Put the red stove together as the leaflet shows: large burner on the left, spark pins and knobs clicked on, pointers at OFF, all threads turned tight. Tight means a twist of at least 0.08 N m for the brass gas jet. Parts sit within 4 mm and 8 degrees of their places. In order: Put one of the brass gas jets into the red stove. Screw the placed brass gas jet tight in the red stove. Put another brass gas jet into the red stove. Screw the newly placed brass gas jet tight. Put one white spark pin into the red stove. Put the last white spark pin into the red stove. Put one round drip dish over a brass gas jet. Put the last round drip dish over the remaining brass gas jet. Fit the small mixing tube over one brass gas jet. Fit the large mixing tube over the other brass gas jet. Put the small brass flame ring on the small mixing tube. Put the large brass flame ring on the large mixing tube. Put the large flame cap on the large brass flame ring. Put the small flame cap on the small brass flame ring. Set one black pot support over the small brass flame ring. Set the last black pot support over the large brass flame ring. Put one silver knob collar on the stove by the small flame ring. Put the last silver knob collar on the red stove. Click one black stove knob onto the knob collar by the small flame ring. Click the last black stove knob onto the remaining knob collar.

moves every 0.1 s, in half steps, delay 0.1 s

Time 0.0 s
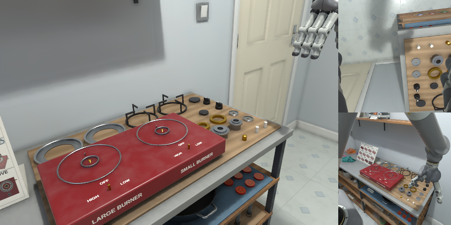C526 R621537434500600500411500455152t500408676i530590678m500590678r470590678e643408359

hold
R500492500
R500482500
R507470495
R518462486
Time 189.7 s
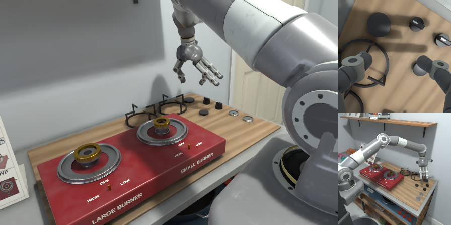C526 R524578495509598519589501454070t500453676i530625657m500546678r470624657e513482386

R550498416486514508500
R552500415484514509500
R550500416485514506500
R548500420487514505500
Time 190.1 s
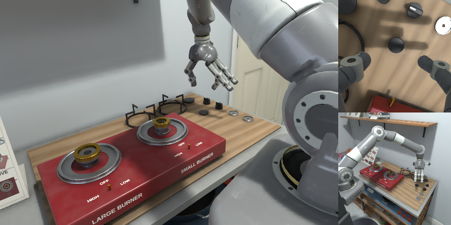C526 R535578476505599509583501444071t500452676i530625657m500546678r470624657e516471379

R543502427489510506500
R539502438491508505500
R531502452493506504500
R523504463495504503500
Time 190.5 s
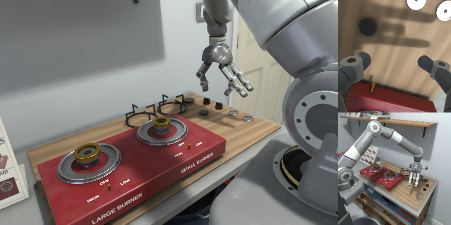C526 R544578461501600503579501438071t500452676i530625657m500546678r470624657e520464374

R515504474
R510502485497502499500
hold
R500502500
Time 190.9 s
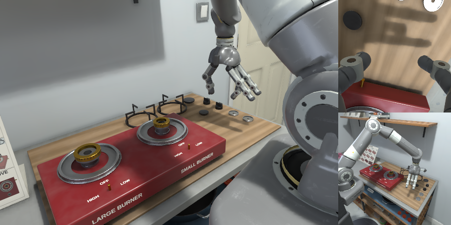C526 R547579456500600501578500437071t500452676i530625657m500546678r470624657e520462373

hold
hold
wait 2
R498498501 B499500500
R495498503 B497500500
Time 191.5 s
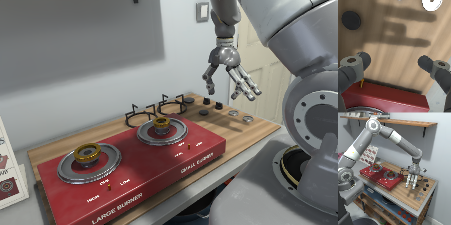C526 R547579456500600500578500437071t500452676i530625657m500546678r470624657e520462373

R494500506 B496500500
R492500506 B495500500
R491500509 B494500500
R490500510 B492500500
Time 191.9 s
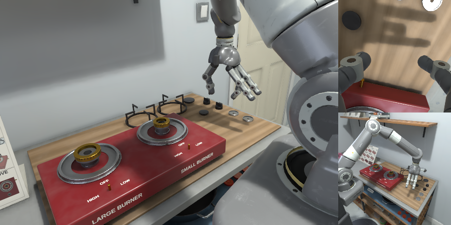C526 R547579456500600500578500437071t500452676i530625657m500546678r470624657e521463373

R488500511 B491500500
R486500512 B490500500
R485500515 B490500500
R483500516 B489500500
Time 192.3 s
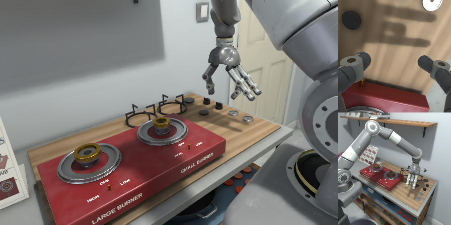C526 R547579456500600500578500437071t500452676i530625657m500546678r470624657e523465371

R482500517 B488500500
R481500519 B487500500
R479498520 B486500500
R479500520 B485500501
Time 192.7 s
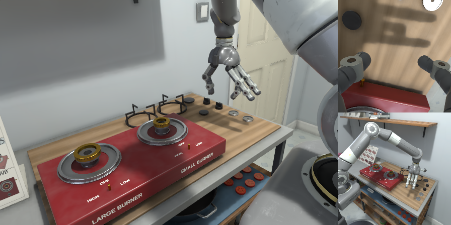C526 R547579457500600500578500437071t500452676i530625657m500546678r470624657e526468369

R479500520 B485500501
R477500521 B484500500
R477500521 B484500500
R477500521 B484500500
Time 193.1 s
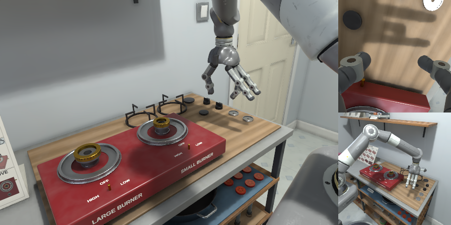C526 R546579456501600500578500437071t500452676i530625657m500546678r470624657e529472367

R476500522 B484500500
R475502525 B483500500
R476500524 B483500500
R476498522 B483500500
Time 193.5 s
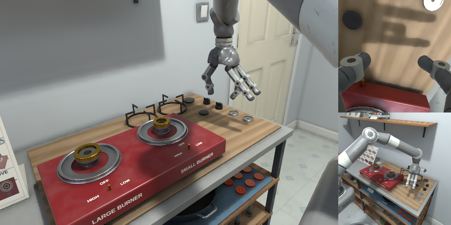C526 R546579457501600500578500437071t500452676i530625657m500546678r470624657e534476364

R476500522 B484500500
R476500522 B484500500
R477500521 B484500500
R477500521 B485500501
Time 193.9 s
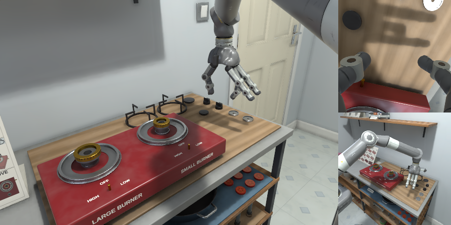C526 R546579457500600500578500437071t500452676i530625657m500546678r470624657e538481362

R479500520 B486500501
R479500520 B486500500
R482500517 B486500500
R484498517 B487500500
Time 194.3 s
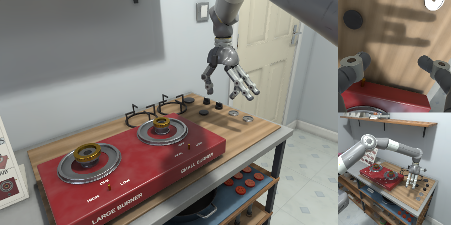C526 R546579456501600500578500437071t500452676i530625657m500546678r470624657e542485361

R482500517 B488500500
R483502516 B489500500
R485500515 B490500500
R488500511 B491500500
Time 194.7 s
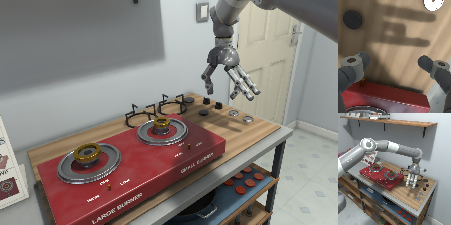C526 R546579456500600500578500437071t500452676i530625657m500546678r470624657e546490360

R488500511 B492500500
R490500510 B494500500
R493500508 B495500500
R494500506 B495500500
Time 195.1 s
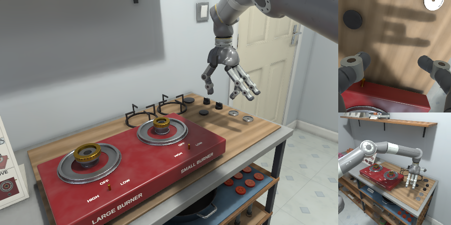C526 R546579457500600500578500437071t500452676i530625657m500546678r470624657e549493359

R495500503
R498500501 B498500500
hold
R502500499
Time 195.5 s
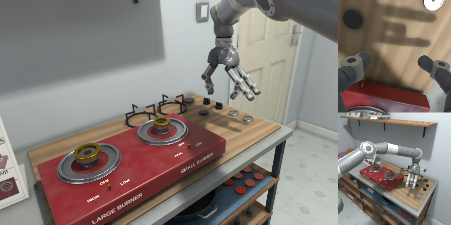C526 R546579456500600500578500437071t500452676i530625657m500546678r470624657e550493359

R503498496 B500500499
B500500498
B500500497
R497498499 B500500496
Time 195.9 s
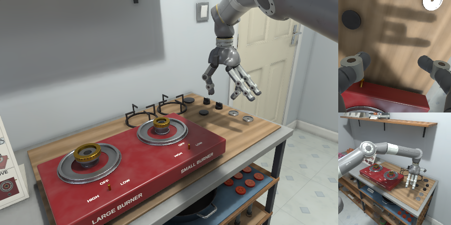C526 R547579456500600500578500437071t500452676i530625657m500546678r470624657e550493359

R495498498500498500500 B500500495
R491500496 B500500494
R488500495 B500500493
R485500497500498500500 B500500492
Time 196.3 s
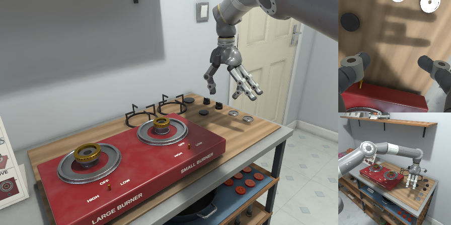C526 R549579456500600500577500436071t500452676i530625657m500546678r470624657e551492359

R482500496500496500500 B500500492
R478500494 B500500491
R477498492500496500500 B500500490
R477500493500496500500 B500500489
